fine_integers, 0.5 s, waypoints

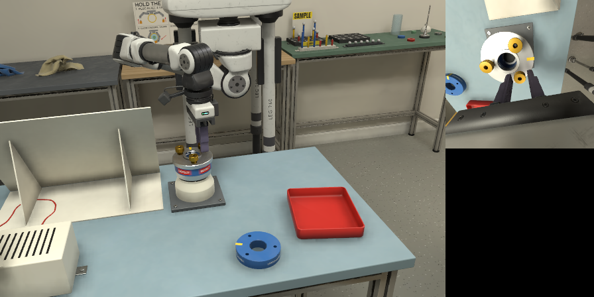R 628 -130 139, -1 1 -100, -98 -19 0, 31. Base. Camera 1557 -156 588, -89 7 -45, 10 99 -4
62803,-12995,13892,-24241,19969,124,3130,0,0,0

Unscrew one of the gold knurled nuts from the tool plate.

62817,-12929,13895,-30213,8725,123,930,3,0,0
